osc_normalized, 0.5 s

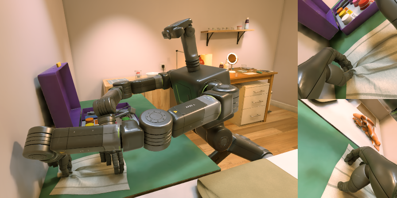R 506 196 15, 0 1 -100, -1 100 1, 56, tips 15 8 124, 24 80 126, 6 78 125, -10 40 66, -21 39 60. L 683 171 15, 0 -6 -100, -1 100 -6, 0, tips 17 -39 123, 24 -55 125, 7 -55 125, -10 -43 56, -22 -42 51. Base. Camera 541 753 440, -27 -91 -31, -95 30 -4

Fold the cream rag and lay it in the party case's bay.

[-0.003, 0.001, 0.003, 0.016, 0.006, 0.000, 0.29, 0.007, 0.097, -0.010, -0.008, -0.063, -0.012, -0.002, -0.066, -0.013, 0.000, 0.000, 0.000, -0.001, 0.000, -0.007, 0.000, 0.000, 0.000, 0.000, 0.000, 0.000, 1.00, 0.000, 0.000, 0.000, 0.000, 0.000, 0.000, 0.000, 0.000, 0.000, 0.000, 0.000, 0.000, 0.000, 0.000, 0.000, 0.000, 0.000, 0.000]
